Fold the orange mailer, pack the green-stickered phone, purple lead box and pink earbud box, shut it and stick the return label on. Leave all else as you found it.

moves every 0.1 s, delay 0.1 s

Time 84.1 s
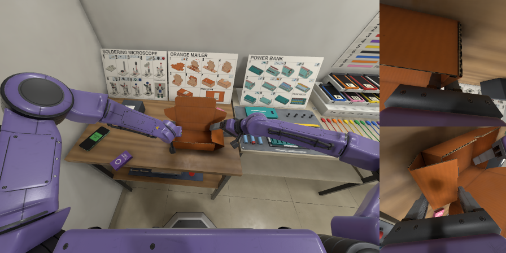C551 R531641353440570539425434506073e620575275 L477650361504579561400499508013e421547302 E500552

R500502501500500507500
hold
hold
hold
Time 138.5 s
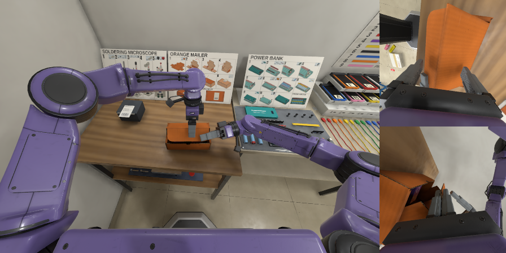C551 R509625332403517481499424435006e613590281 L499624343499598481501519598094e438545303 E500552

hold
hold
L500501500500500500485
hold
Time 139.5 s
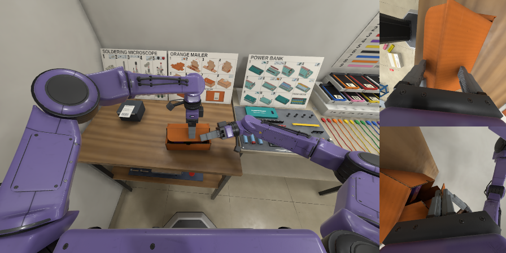C551 R509625332403517481499424435007e613590281 L499626343500598482501518598080e437545303 E500552

R528493504
R541491512498501497500
R547490519495502494500
R545490527490504490500
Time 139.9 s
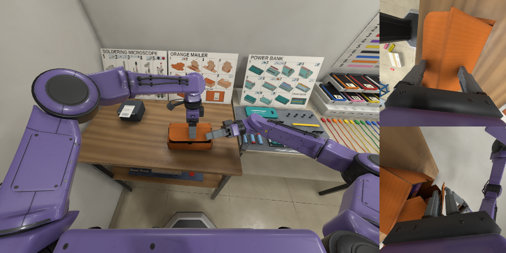C551 R516623334403518482498424435016e616588279 L500626343500598481501519598079e438545303 E500552

R538493533486505486500
R529500540483506483500
R521508544482507481492e483490523
R515515546482507481500
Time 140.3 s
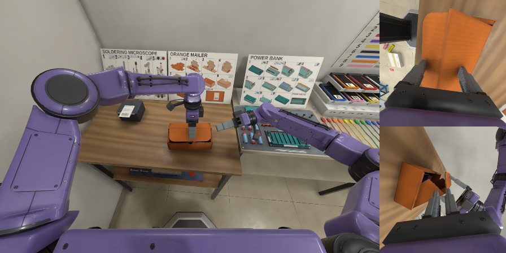C551 R529621346406531483481416450012e615582281 L500626343500598482501518598079e437545303 E500552

R510518547482508481488
R500524548482508481500
R490529548482508481500
R481534548482507480500
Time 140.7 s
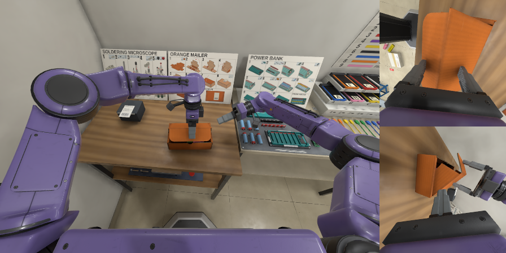C551 R531628360413546483461413469000e604581293 L500626343500598482501518598079e437545303 E500552

R474536545483507481500
R460531529488505486500
R445526510
R435521494
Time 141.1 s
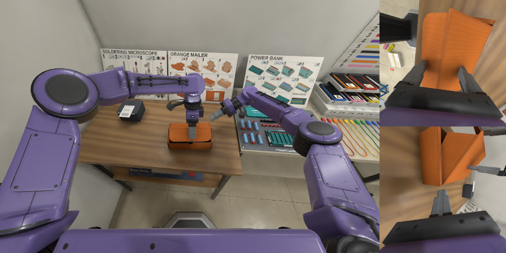C551 R521638371420556479446417485000e584583304 L500626342500598481501519598079e437545303 E500552

R434519487e481505505
R446515485500501499500e488506504
R460510486
R475507488
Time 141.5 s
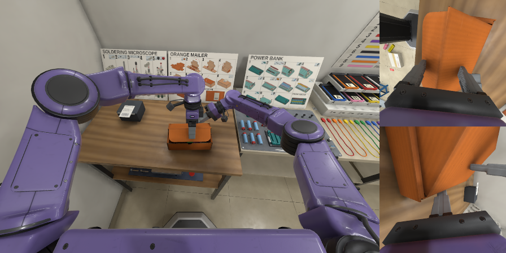C551 R503643367421558480444418486000e579585305 L499626342500598481501519598079e437545303 E500552

R486503491
R493502494
hold
hold
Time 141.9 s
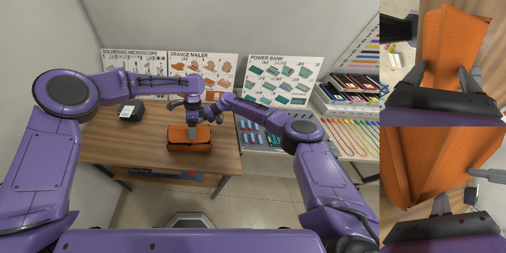C551 R500643366421558481444418486000e579585305 L499626342499598481501519598079e437545303 E500552

hold
hold
L500503502507500500500
L500506502513500500493
L500509502518500499500e491485493
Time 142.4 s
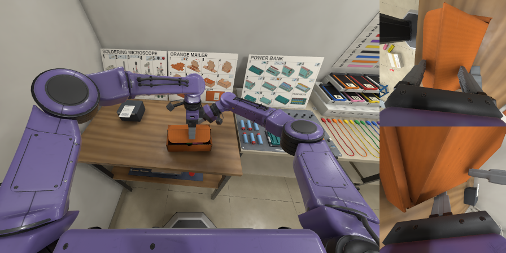C551 R500643366421558481444418486000e579584305 L499627342499599485501515599075e437544303 E500552

L500510502520500499490
L500511503521500500500
L500511503521500500492
L500510501518500500500
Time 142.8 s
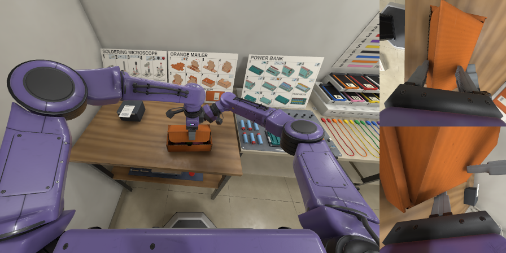C551 R500643366421558481444418486000e579585305 L500630343500600507501493600058e436538300 E500552

L500509499514501500500
L500508498510501500500
L499508497508501500500
L499508497506500500500
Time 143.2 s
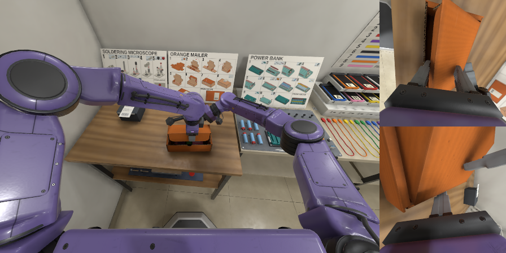C551 R500643366421558480444418486000e579585305 L500632343500598520501480598059e437534297 E500552

R499501498 L499508497504500500500
L499507493
L499507490500500500517
L499508487496500501500
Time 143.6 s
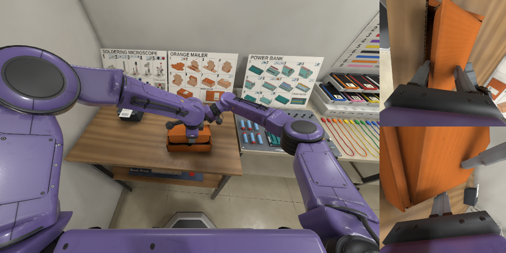C551 R500643365421558480444418486000e579585305 L499634341501597524501476597071e438532296 E500552

L500509487491500501513
L500511488484500501500
L500513490480500500500e490529519
L500516493481501500500
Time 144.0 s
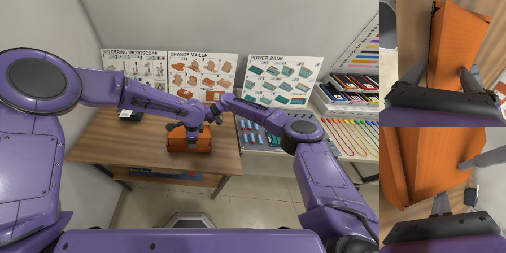C551 R500643365421558480444418486000e579585305 L499636338500599513501487599084e437536298 E500552

L500515496485501500500
L500511498
L500506499495500500500
hold
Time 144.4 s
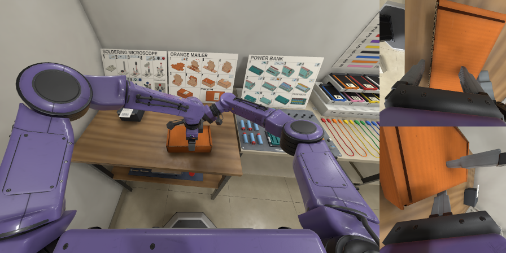C551 R500644365421558480444418486000e579585305 L499639337500600502501498600084e436542302 E500552

hold
hold
R514495507 L500486499
R529489513 L499469499498501501500
R547479516 L494461501498505504500
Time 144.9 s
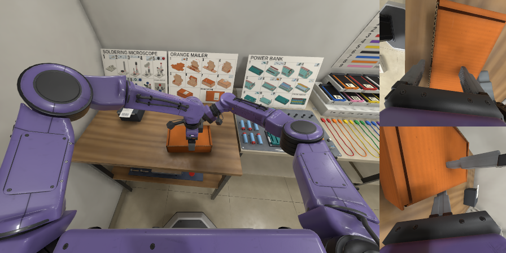C551 R502643366421558480444418486000e580584305 L499638337500600501501499600084e435540301 E500552

R557472513 L487464503497510508495
R562467508 L479477504497515511500
R562466504500501498500 L474486507496518514494e501501500
R553468493501504492500 L471493508496519516500
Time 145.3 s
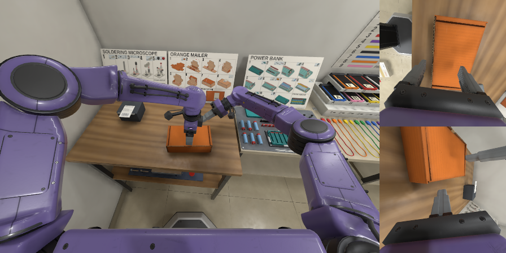C551 R519635370421558480444418486000e587580303 L495627338492600499512502599072e435537299 E500552

R543472480501508485500 L470495508496520517494
R536474468502510480500e555457463 L470495507496521517500
R532475462503512478500 L469495507496521516494
R531476461503512477500 L469495507496521516500
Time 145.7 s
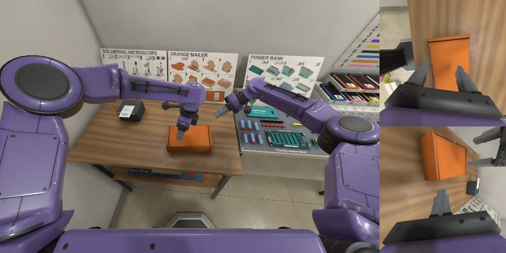C551 R533625364429569487431428490000e603567293 L486625340474597498532510594060e436538299 E500552

R529478463503512478500 L469496508496521517494
R523482470502510481500 L469496508496521517500
R517487477501508486500 L470496508497521517494
R510492486 L470495508497521516500e499500500
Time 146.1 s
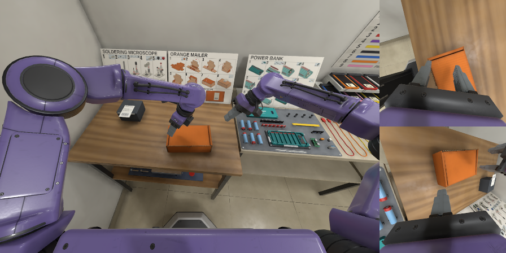C551 R541619353445584498416445497000e612557282 L476624343458591502550521584048e437537299 E500552

L470496509496521516493e497501501
R502499498500500498500 L469496509496521516500e495501501
L469496508496521517494e495500500
L470496508496521517500
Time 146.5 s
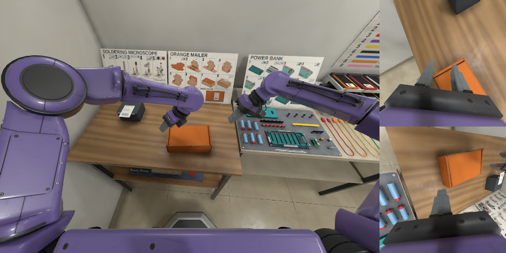C551 R543617351450586500414450500000e613556280 L467623346444582510563534570035e436538299 E500552

L470495507497521517494
L470496508497521516500
L470498508496521516500
L471500508496521517500
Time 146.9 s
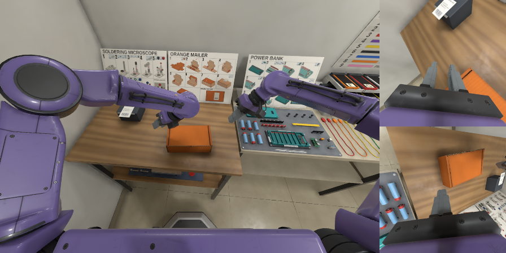C551 R543617351450587500413450499000e613556280 L457621348434572521570548553030e433537299 E500552

L471501507496521517500
L471501507496521517500e485503501
L471501507496521516500
L471501507496521516500
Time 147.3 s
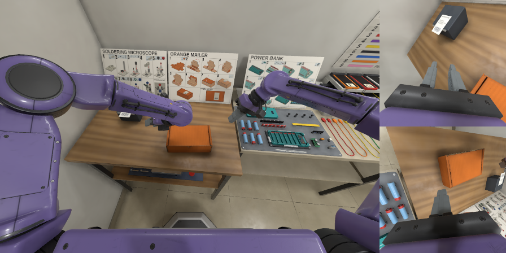C551 R543617351450587500413450499000e613556280 L448622351428561534570563534030e429538299 E500552

L471501508497521516500
L471501507497521516500
L472501507497521516500e478504498
L472501507496521516500e475504497
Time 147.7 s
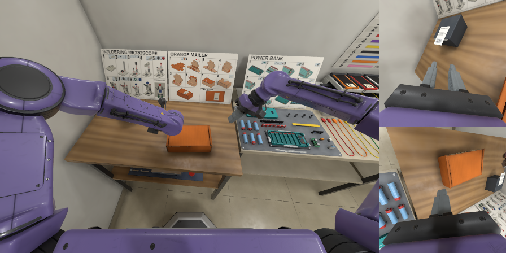C551 R543618351450587500413450499000e613556280 L439622353428550549563576517030e423538298 E500552

L471502507496521517500e474505496
L471502507496521517500e473504494
L471502507496521517500
L471501508496521516500
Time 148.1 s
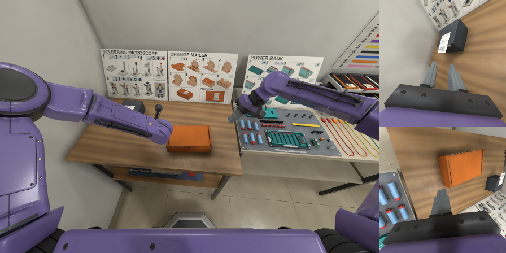C551 R543618351450587500413450499000e613556280 L430623356433539563550586500030e414539297 E500552

L471501507497521516500
L471502507496521516500
L472502507496521516500e475499487
L472504509496521516500e477499487
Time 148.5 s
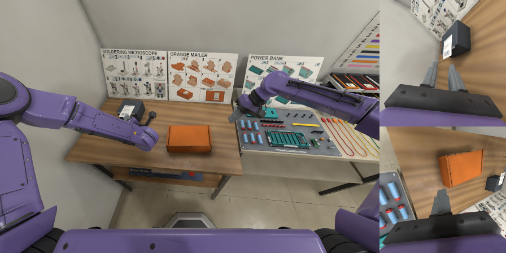C551 R543617351450587500413450499000e613556280 L421623358442531576533593487030e406539293 E500552

L474507511496521516500e483500490
L478517517496521516500e492506499
L483526522496521516497
L489528522497518514500
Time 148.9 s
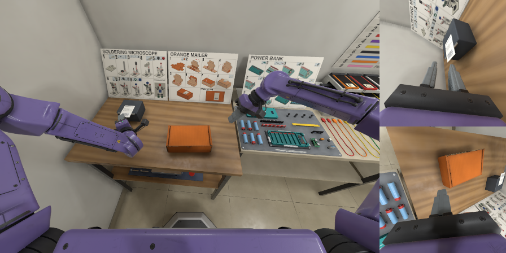C551 R543618351450587500413450499000e613556280 L413626362455526586512597478030e402540292 E500552

L493524518498514510500
L496515512499508506500
hold
hold
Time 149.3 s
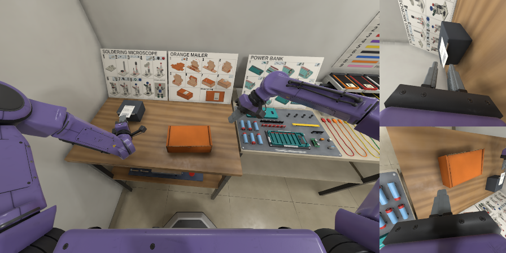C551 R543618351450587500413450499000e613556280 L411633368466523591498597475027e405544295 E500552

L500500500
hold
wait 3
L497503511
L494505521e504507505
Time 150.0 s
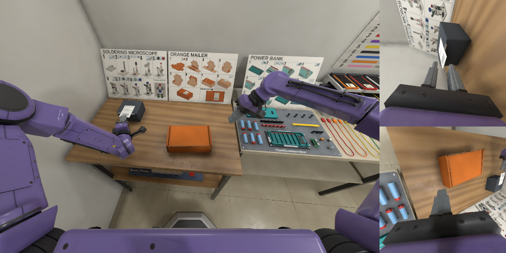C551 R543618351450587500413450499000e613556280 L411634368466523591497597475027e405544295 E500552

L491507526500499500500e505509507
L492506524e504509506
L493505518e503507505
L495503513
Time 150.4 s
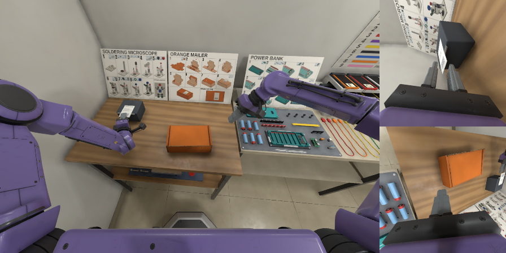C551 R543618351450587500413450499000e613556280 L408635375465523591498597475027e406547297 E500552

hold
hold
hold
L500500500500500500473
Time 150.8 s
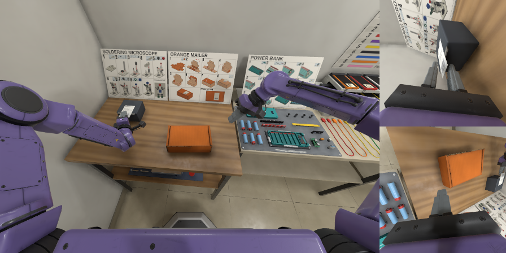C551 R543618351450587500413450499000e613556280 L407636378465523591498597475027e407548298 E500552

hold
hold
hold
hold
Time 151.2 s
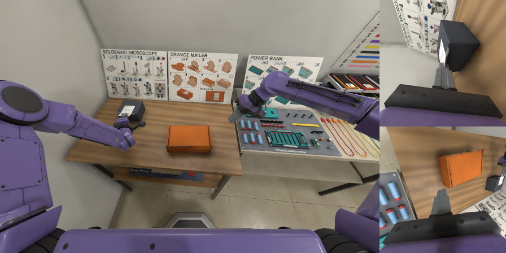C551 R543618351450587500413450499000e613556280 L407636378465522591498597476000e406548298 E500552

hold
L500501498
L499498494
L499492488
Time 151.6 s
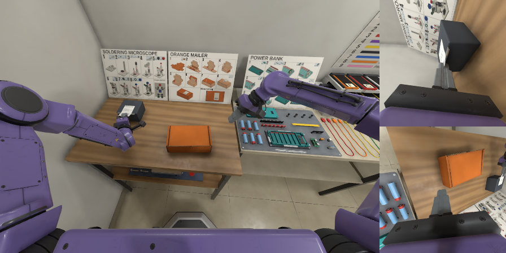C551 R543618351450587500413450499000e613556280 L407635378465522591498597476000e407547298 E500552

L498483479498500500500
L499473472497500500500
L506471470496500500500e493468477
L516473471496500500500
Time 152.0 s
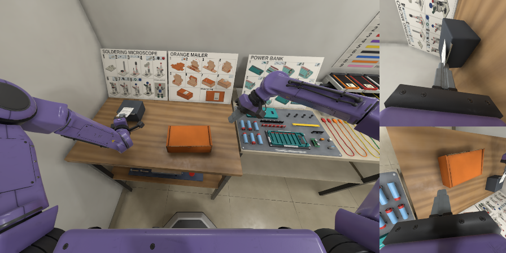C551 R543618351450587500413450499000e613556280 L407630372465524590498596473000e405540293 E500552

L535479475496499501500
L552484478e520486500
L565489480497498501500e529492508
L570491480497498500500e533496511
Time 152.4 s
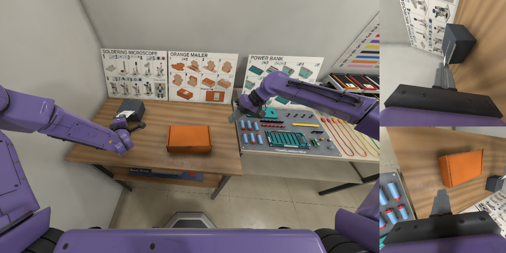C551 R543618351450587500413450499000e613556280 L418624364464528589498595470000e409534291 E500552

L572492480497498500500e538497513
L572492480497498500500e542497512
L572493480497498500500e546499512
L572495480497498500500e550500510
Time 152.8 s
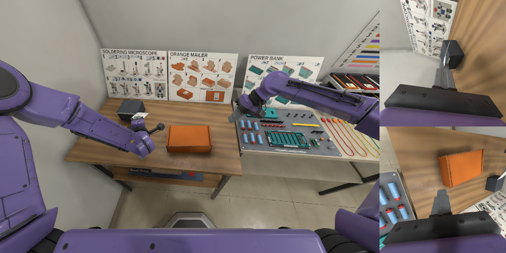C551 R543617351450587500413450499000e613556280 L440621358462530587498594467000e421533294 E500552

L573498480496498500500e553503509
L573501480496498500500e555506507
L573503480496498500500e556509505
L572505480497498500500e557512502
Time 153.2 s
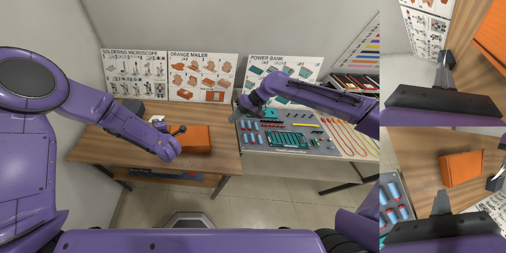C551 R543618351450587500413450499000e613556280 L462620352460534585499593463000e438534297 E500552

L572505480497498500500e556514500
L572505479497498500500e554517498
L572505479497499500500e544526503
L567505480497499500500e533534508
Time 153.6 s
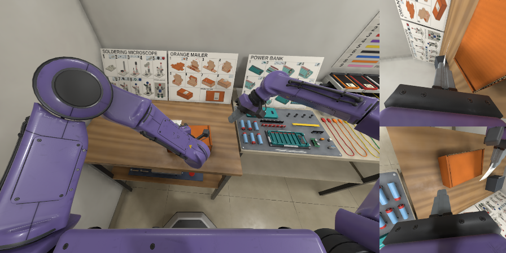C551 R543617351450587500413450499000e613556280 L482621346458536583500592461000e451537297 E500552

L548504486e520529508
R499500500 L527502493e509519506
Le503507502
hold
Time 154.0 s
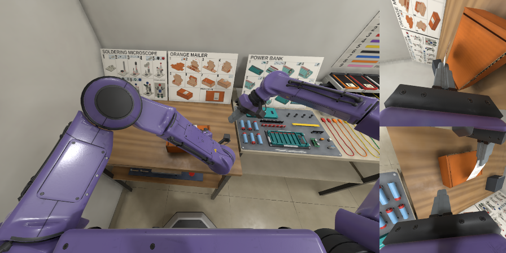C551 R543618351450587500413450499000e613556280 L499623341457538582500591458000e460546299 E500552

hold
hold
R479505503497499500500 L501510500e498512506
R457511507494497500500 L502520501e499524510
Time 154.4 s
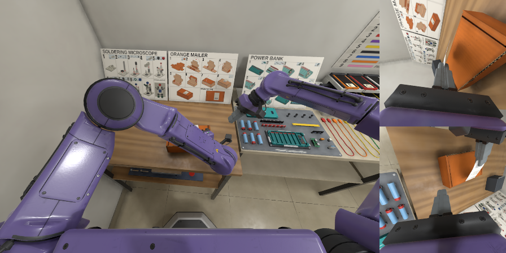C551 R543617351450587500413450499000e612556281 L500623341457538582500591458000e460547299 E500552

R437516509491495500500 L502524501e498529512
R430519511490495500500 L500522502e499525509
R428519511489495500500 L500514501e497516506
R430519509490495500500
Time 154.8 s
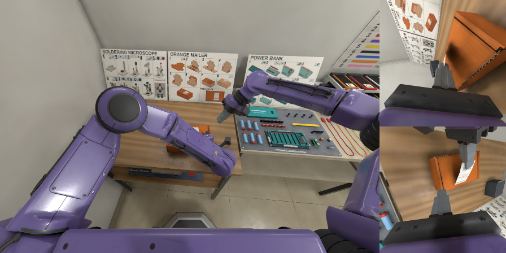C551 R526622354450586489413450500000e598556294 L501629341457538582500591458000e460555302 E500552

R438522505492496500500 L501502499500501500500
R448526501e458518523
R461530498498499501500e472519515
R473529497e482517510
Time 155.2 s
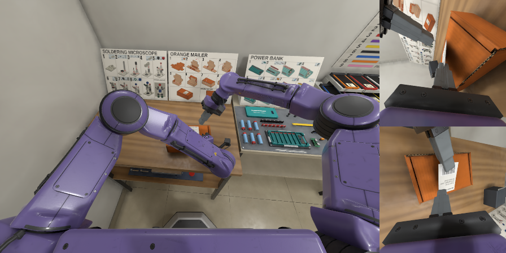C551 R507629356451585479413450500000e582561303 L501630341458538582500591458000e460556302 E500552

R485525497e489514507
R493518499e495509503
R498511500e498506502 L500496499e497500501
Re499503501 L500492499500500500517e494500502
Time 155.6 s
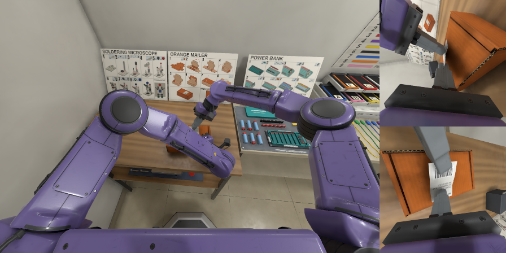C551 R501636355451584479414450500000e580565305 L501631341458538582500591458000e459556303 E500552

R500505500500500499500 L502488496
L504487492500500500517
L509487483
L513487473
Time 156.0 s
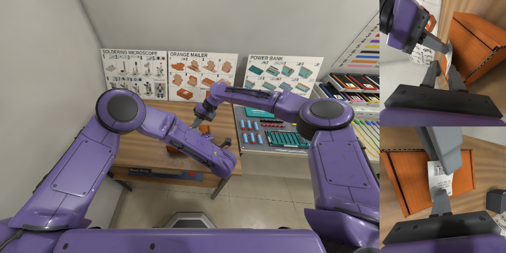C551 R501637355451585480414450500000e579565305 L501627340458538582500591458031e459554303 E500552

L509486468e516481487
L498484470e507478489
L476480479e487473494
R499503499 L455477487500499500509e466468498
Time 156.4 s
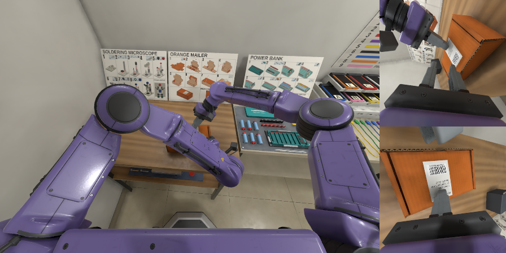C551 R501637356451585480414450500000e579565305 L503623331458538583499591458031e462548299 E500552

R499498499 L439475493
R499493498501500499500 L432474496500499500512
R500493487506504500500 L429473496e434469494
R500494476513508500500 L429473496500499500506e428474491
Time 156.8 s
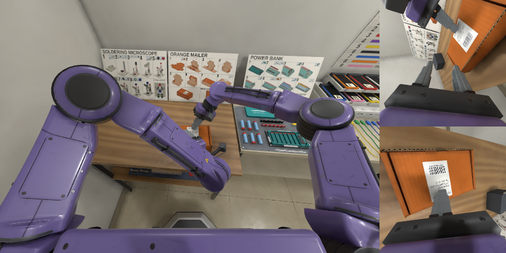C551 R501636355451585480413450500000e580563304 L486615328458538583500591458048e445537298 E500552

R501499470515509500500 L432473495e426480487
R500503473514508501500 L439476495500499500506e430485484
R500508482 L457483496e450491487
R500511491 L475492499e472496492
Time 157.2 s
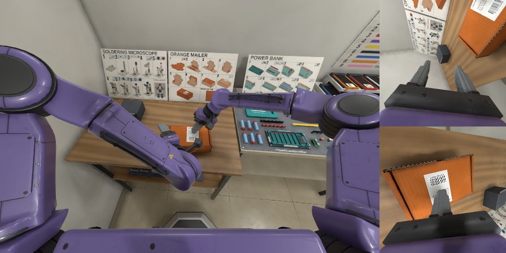C551 R501636347450587497413450500000e589555300 L466607327458538582500591458060e423532295 E500552

R500509497
R501504500501500500500 L497499501
R501496500
R501490497
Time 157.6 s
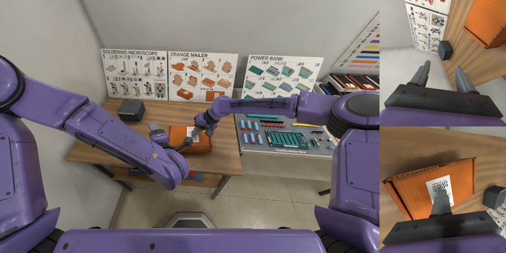C551 R501638346449586500414449500000e589555299 L461606326458538582500591458060e420532294 E500552

R501489484e507491493
R500493472e510489491 L500500500
R500501472
R500507481
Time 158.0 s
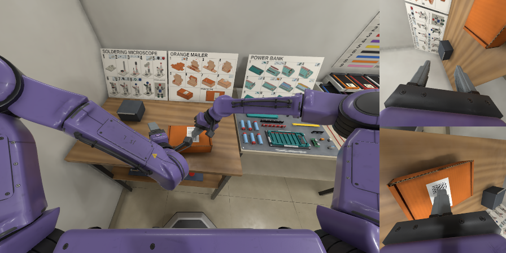C551 R501635340450587500413450500000e592552296 L461605326458538582500591458060e421531293 E500552

R500511492
R500512498
R500509500
R500503500
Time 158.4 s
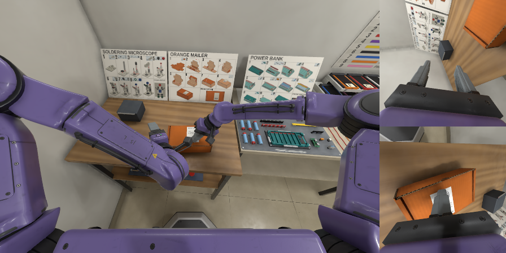C551 R501638337450586500414450500000e592552297 L461606326458538582500591458060e421531293 E500552

R500492500
R503479500
R519467503
R537459505500500500514e532492475
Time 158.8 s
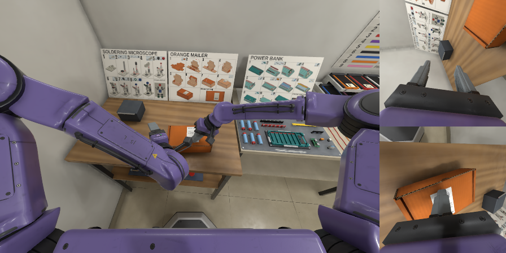C551 R502635337450587500413450500000e593550295 L461606326458538582500591458060e421531293 E500552

R552458506e540496469
R560458507499500500529e541499466
R562458508e538500465
R562458508499500500515
